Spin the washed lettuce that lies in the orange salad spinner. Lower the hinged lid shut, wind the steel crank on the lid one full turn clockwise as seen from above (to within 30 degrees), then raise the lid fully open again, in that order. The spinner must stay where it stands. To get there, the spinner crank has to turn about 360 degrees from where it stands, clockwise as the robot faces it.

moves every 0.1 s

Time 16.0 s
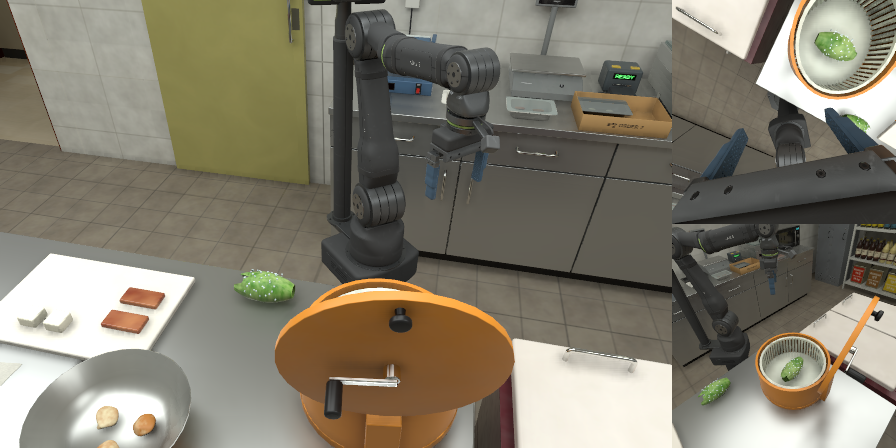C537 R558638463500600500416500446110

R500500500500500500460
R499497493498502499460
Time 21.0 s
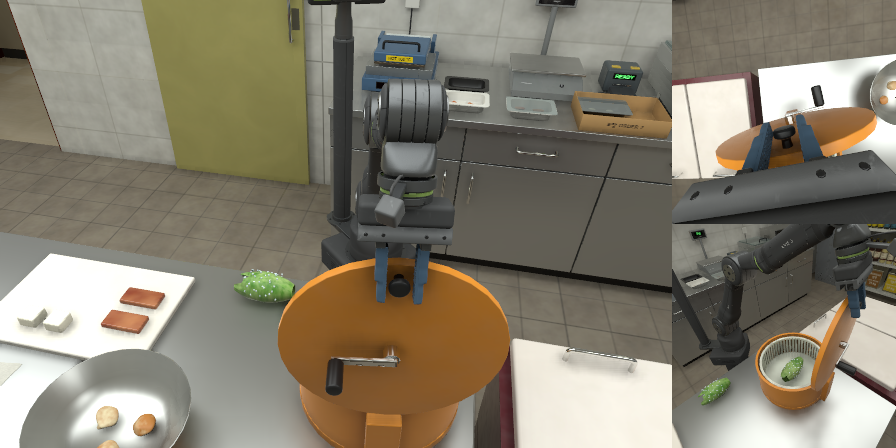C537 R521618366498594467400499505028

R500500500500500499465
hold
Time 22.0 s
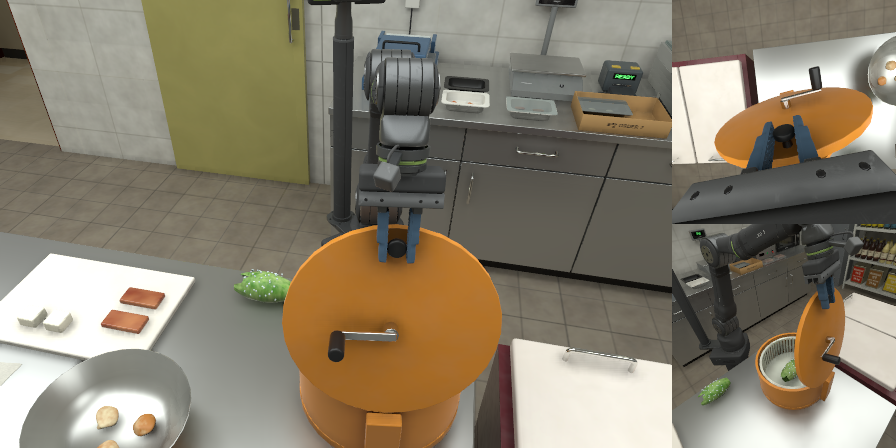C537 R522619390499596471400500505028

R504512553504500500500
R504515551504500500500
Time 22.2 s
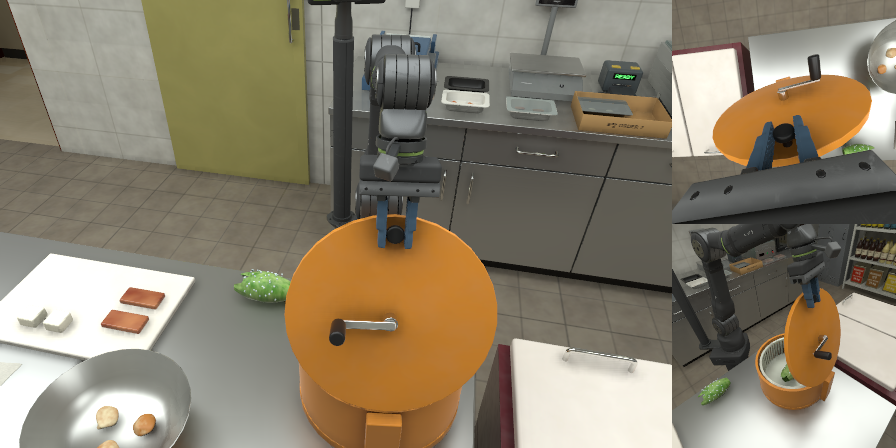C537 R522623401498596473400500505028

R504518551504500500500
R504521549504500499500
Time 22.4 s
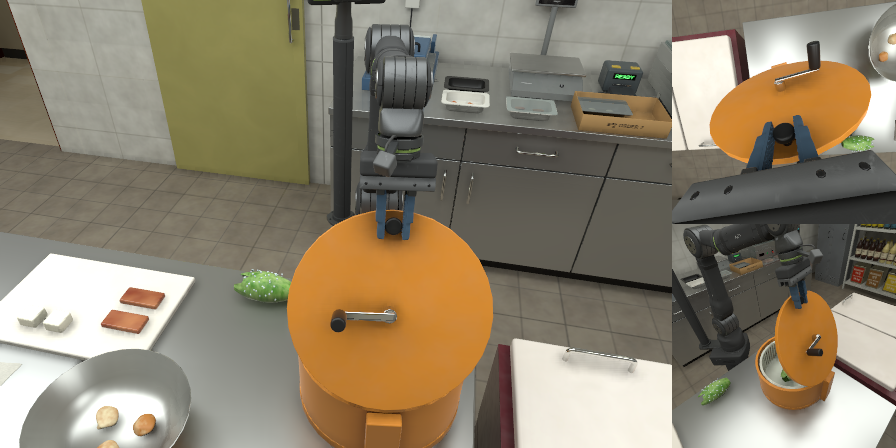C537 R523627412498597475400500505028

R504525548504500499500
R503527546503500500500
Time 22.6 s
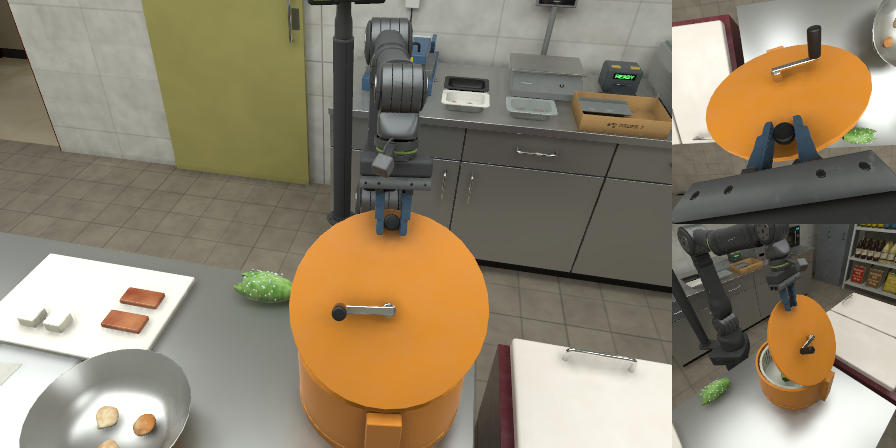C537 R523634422499597477400500505028

R503531544504500500500
R503533541504500500500
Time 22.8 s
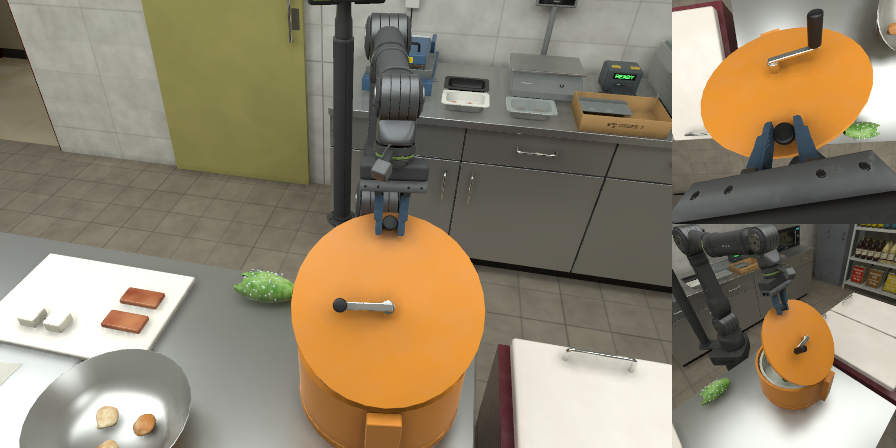C537 R524641430499598478400500505027

R503536539506500499500
R503539537506500499500
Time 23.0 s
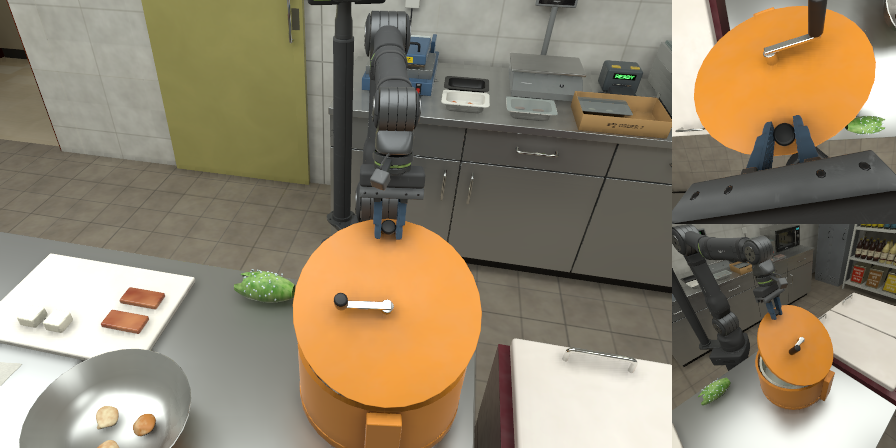C537 R524650438499598479400500505028

R503542535506500500500
R503543531507500500500
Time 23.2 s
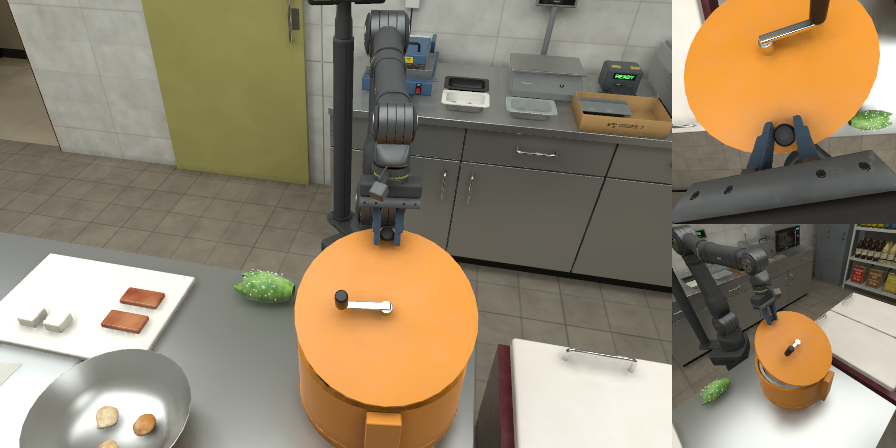C537 R524660445499598482400500505028

R502546528507500499500
R502547523506499500500
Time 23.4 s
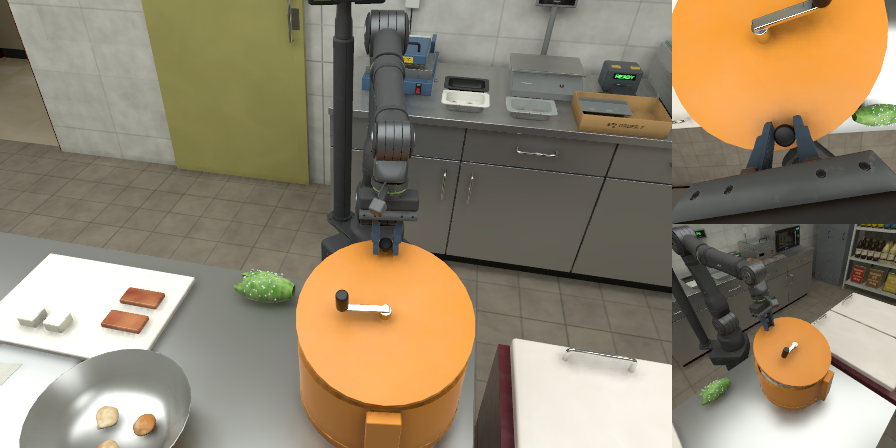C537 R525670450499599485400500505028

R501546519505500500500
R501544516505500500500
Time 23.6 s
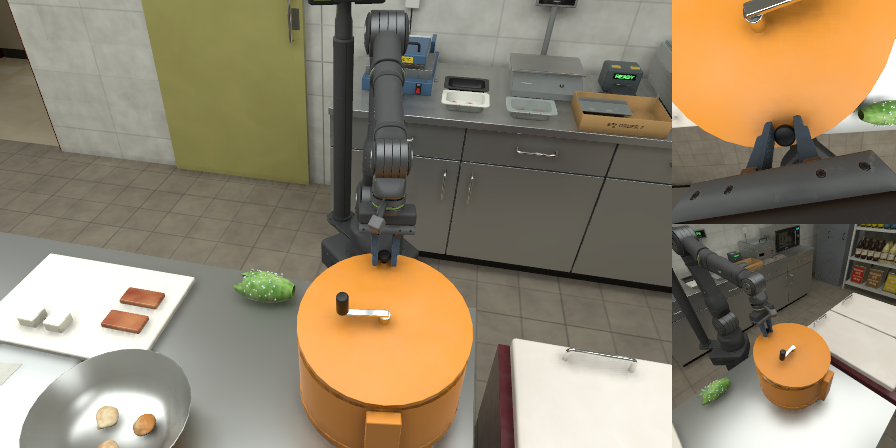C537 R525681453499599487400500505028

R501536512504500500500
R501528508
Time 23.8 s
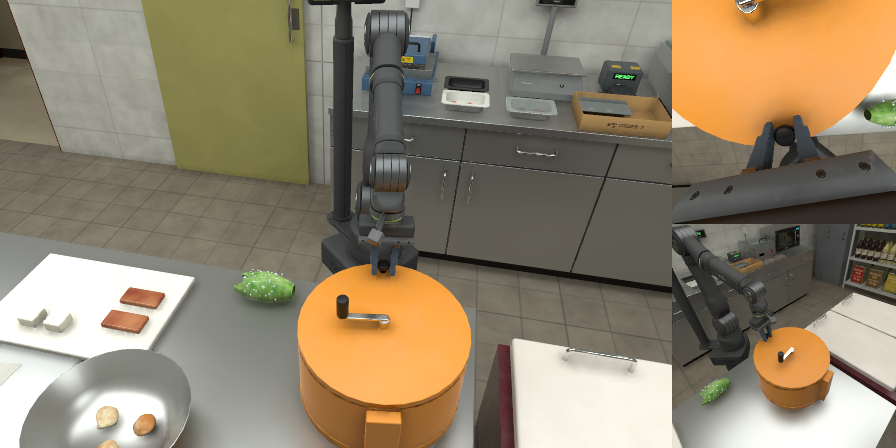C537 R525688455499599489400500505028

R500519505503500500500
R500513504503500500521
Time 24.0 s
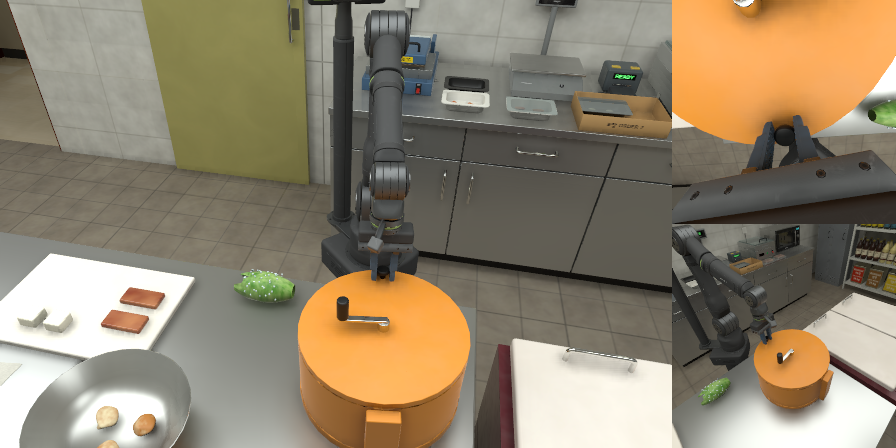C537 R525692455499599490400500505027

hold
hold
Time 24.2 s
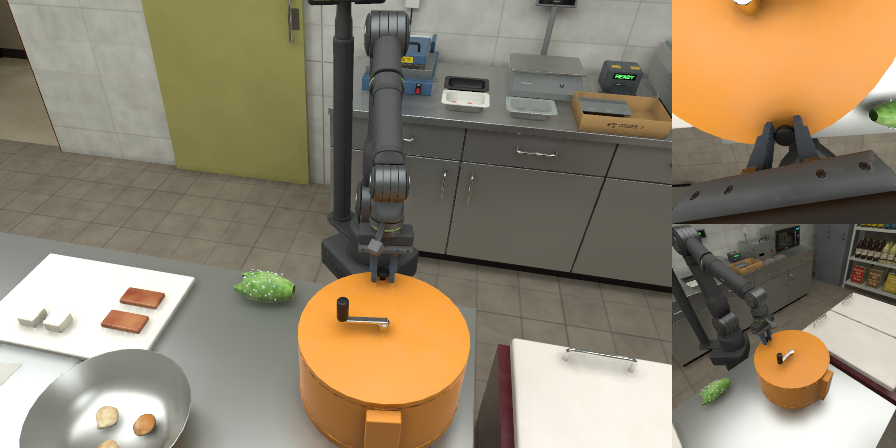C537 R525693456499600490400500505027

hold
hold
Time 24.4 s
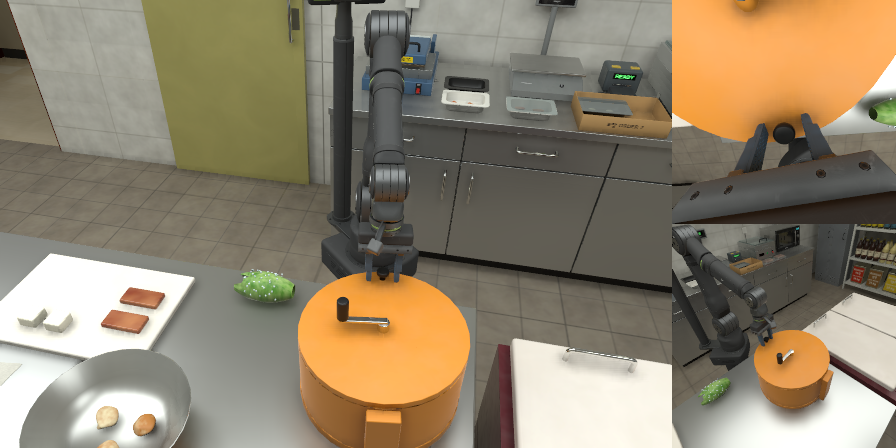C537 R525693456499600491400500505048

hold
hold
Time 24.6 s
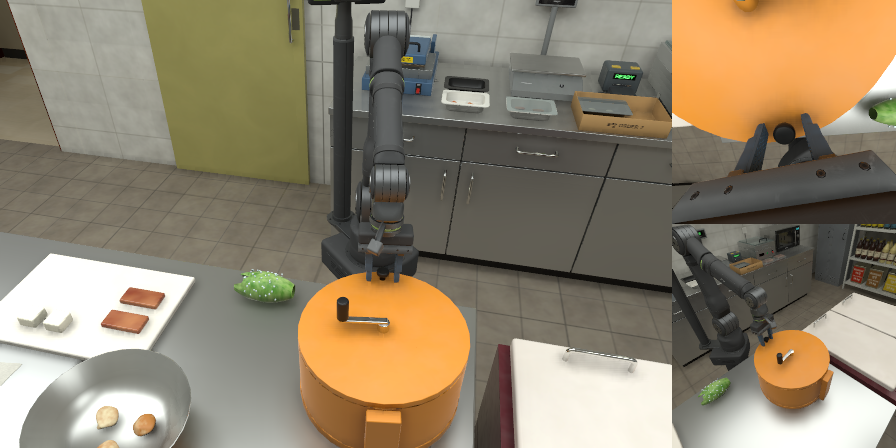C537 R525693456499600491400500505048

R500500499
hold
